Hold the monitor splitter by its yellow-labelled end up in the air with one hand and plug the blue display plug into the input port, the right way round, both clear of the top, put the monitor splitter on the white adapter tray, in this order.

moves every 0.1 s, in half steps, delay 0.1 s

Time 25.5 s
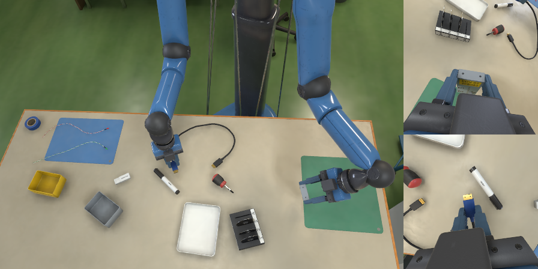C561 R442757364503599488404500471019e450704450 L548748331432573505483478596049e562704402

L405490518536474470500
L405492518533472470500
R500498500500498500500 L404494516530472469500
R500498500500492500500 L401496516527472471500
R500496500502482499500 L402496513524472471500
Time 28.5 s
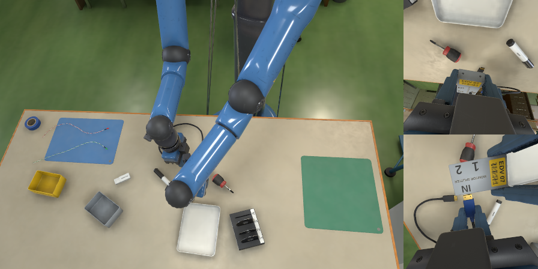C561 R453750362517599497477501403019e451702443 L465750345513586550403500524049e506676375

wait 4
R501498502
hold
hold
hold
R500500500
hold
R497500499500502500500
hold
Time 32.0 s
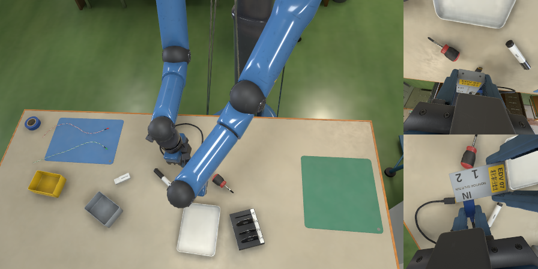C561 R455751362518598498477502403019e451702443 L465751346510586550402500519049e507678376

hold
R516498495 L483498504502490506500
R515498493498500494500
hold
hold
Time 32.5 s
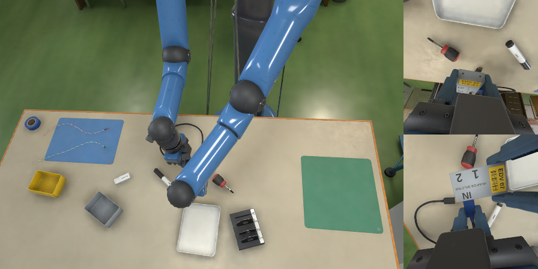C561 R455751362518598498478502402019e451702442 L465751346510586550402500519049e507678376

hold
L483498506
hold
R516498495496498493500 L483498506502488506500
hold
R517498494 L483498506503488508500
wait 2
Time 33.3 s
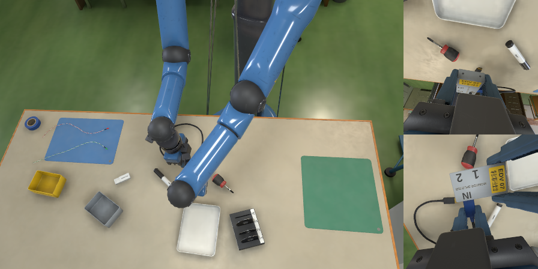C561 R455751362518598497479501402019e451702443 L465751346509586550402500519050e508678376

R517496494 L482498505502488506500
hold
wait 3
R518498495 L480498506502486506500
R520498494
R519498493497500492500
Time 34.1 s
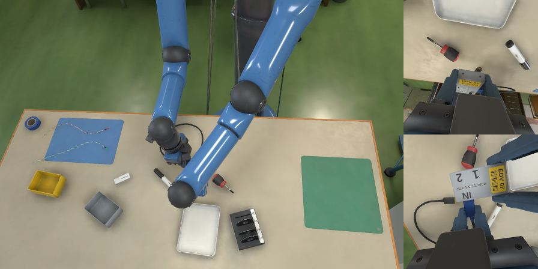C561 R455751362518598497479501402019e451702443 L465751346509586551402500518050e508678376

R519496493
hold
hold
R517498494 L483498506502488506500
R514496496497502495500 L483498506502490506500
R508496497496502498500 L486498504502494503500
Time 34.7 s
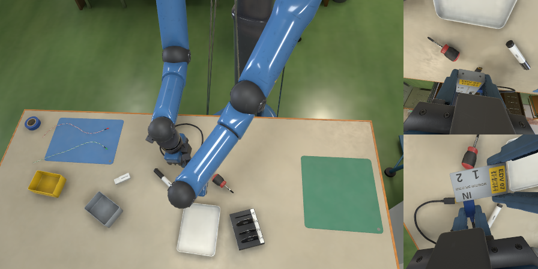C561 R455751362518598497479501402019e451702443 L465751346509586551402500518050e508678376

R502496496497502499500 L489498502501500502500
R499498498 L494498502500502500500
R496498500500502500500 L498498501500504500500
hold
L503500501
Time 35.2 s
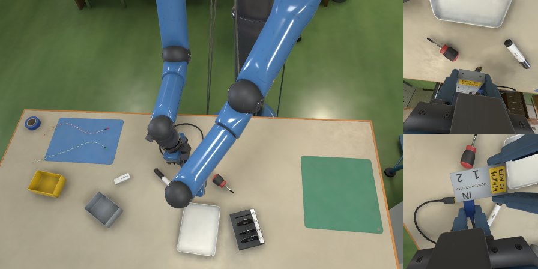C561 R454751362517598496477500403019e451702443 L464750346511586551402500521050e506676375

hold
hold
R497498499500500500515
hold
hold
hold
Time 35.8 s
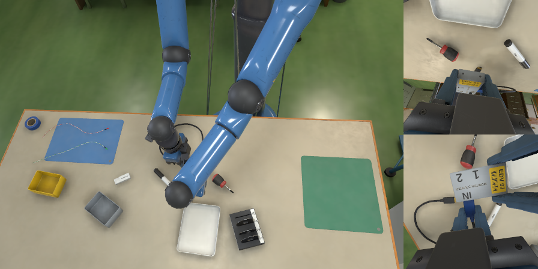C561 R454751362517598497477501403019e451702443 L464750346510586551402500521050e506676375

hold
hold
hold
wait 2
R498490501
R498478504
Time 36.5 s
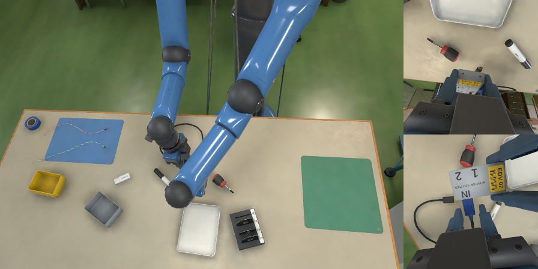C561 R454750362517598497477501403034e451702443 L464751346511586551402500522050e506676375

R496464512
R497456528498500501500 L500496500498500501500
R499466555 L497488502493498507500
R505480578497500499500 L497480507487496513500
R507490586496500500500 L496470509481494519500
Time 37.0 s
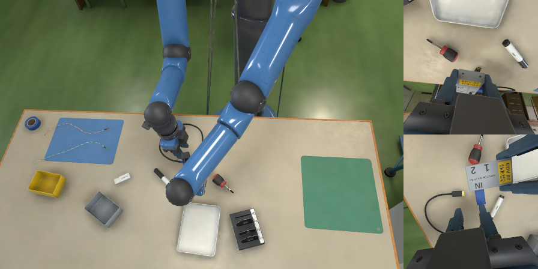C561 R453741371517598495477499403034e451704448 L464749346507588547402497521050e508679378

R507498586 L495460510477494524500
R509500585497500499500 L495454510477492527500
R510502593 L491440513476490529500
R508502606 L489422516474488533500
R510500612 L489406524477486534500
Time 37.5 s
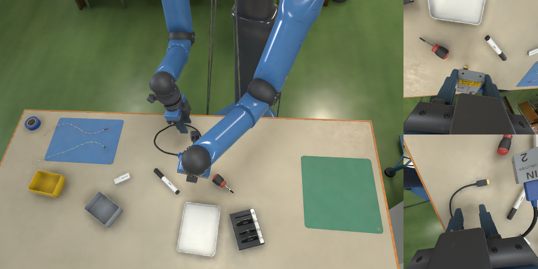C561 R455741396517598492477496403034e453709473 L462736349482595525404477516050e521696393

R512500611504498500500 L489398528481484533500
R509500589 L489396528485484533500
R506500558504500500500 L489396528490484533500
R502502529 L490394525493486530500
L490394525495488529500
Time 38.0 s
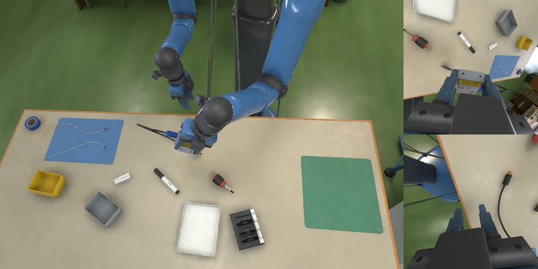C561 R457741419517598494477498403034e456706497 L459707357451587504413451507050e529702404

L490396525498488530500
L490394525498488530500
L491394513497488528500
L491400496497488525500
L487420465496488517500
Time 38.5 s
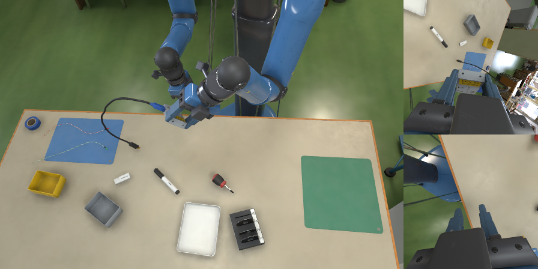C561 R457741420517598495478499403034e456706498 L457678362430571493429430500049e528702403

L486442433494490506500
L487464409493492497500
L488482396493492493500
L487492394495492489500
L490494395499492487500
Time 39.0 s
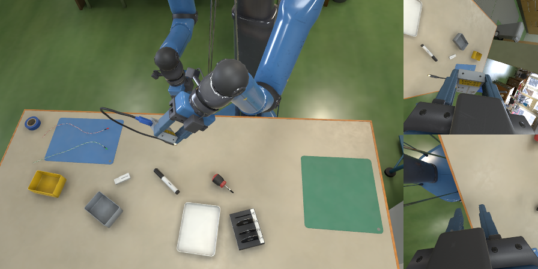C561 R457741419517598495478499403034e456706498 L453667340430570484429429498050e521693388

L491496397502494485500
L491500397505494482500
L491512401513492480500
L498526408522488479500
L507550434529484479500
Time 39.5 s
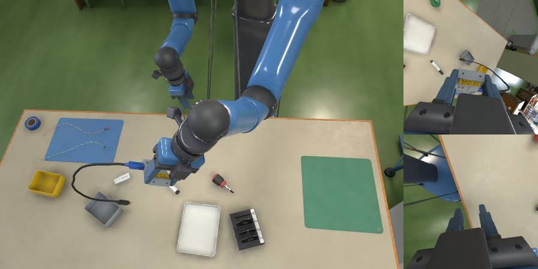C561 R457741419517598495477499403034e456706498 L451668312445582486418443488050e514677371

L515572460536478482500
L523590488538474485500
L529600508536472486500
L528604518536470486500
L527602521535470487500
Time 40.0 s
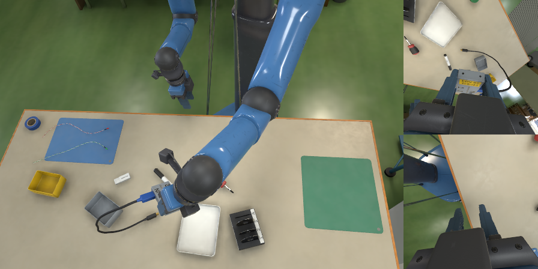C561 R457741419517598495478499403034e456706498 L456691305460591506418467453049e515671365

L527600521531470490500
L526602519528470492500
L525600517523470495500
L525598517518468495500
L525600517515468498500
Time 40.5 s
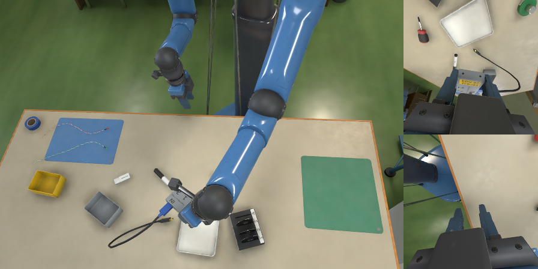C561 R457741419517598495478499403034e456706498 L463720310463591520435490425049e520678369

L523600518511470502500
L522598517509470504500
L523598514508470505500
L522596512506470506500
L520590513506472506500
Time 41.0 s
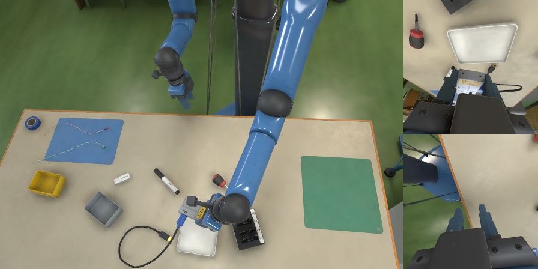C561 R457741419517598495478499403034e456706498 L470748314456588517460498408049e527688377

L516568511503478505500
L510544505502486503500
L507522503501494502500
hold
hold
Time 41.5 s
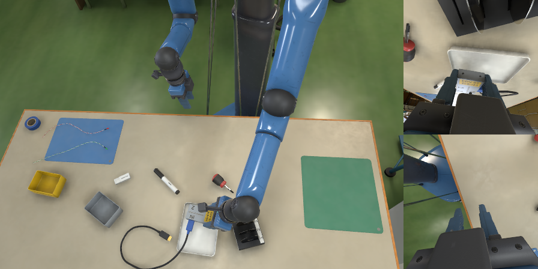C561 R457741419517598495478499403034e456706498 L473762316451586513474500403050e531692381

L498498501
L498498501498500501500
L500502500
L499510498
L495520496501498502500
L491534494
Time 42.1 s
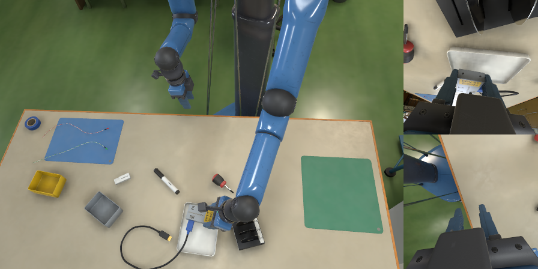C561 R457741419517598495478499403034e456706498 L473763316451586512474499403049e531692381

L493538493498498501500
L497534495
L500524500
L500512500
L501506502
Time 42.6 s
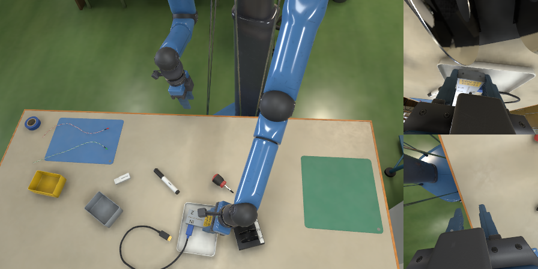C561 R457741419517598495478499403034e456706498 L471772315450586511475499403050e528687375

hold
hold
L500502500502500499514
hold
hold
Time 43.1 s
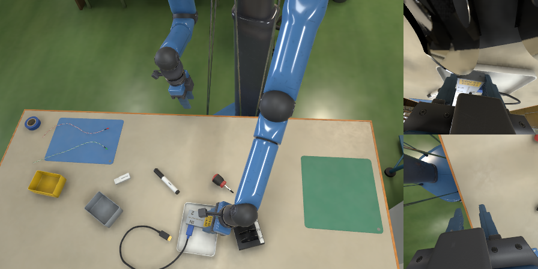C561 R457741419517598495478499403034e456706498 L471773315450586512476499403050e528686374

hold
hold
hold
hold
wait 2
L499498503
